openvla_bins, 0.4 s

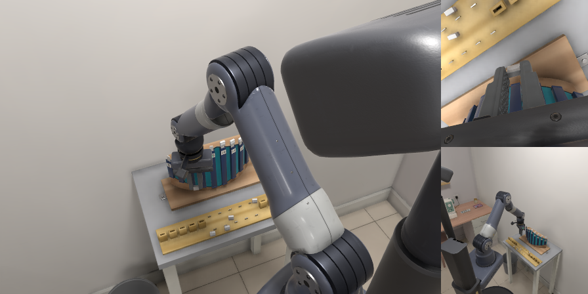R -73 111 1127, 5 73 68, -100 8 -2, 16. Base. Camera 976, -4 -73 -68

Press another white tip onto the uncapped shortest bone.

85 73 132 130 168 168 0 128 128 128
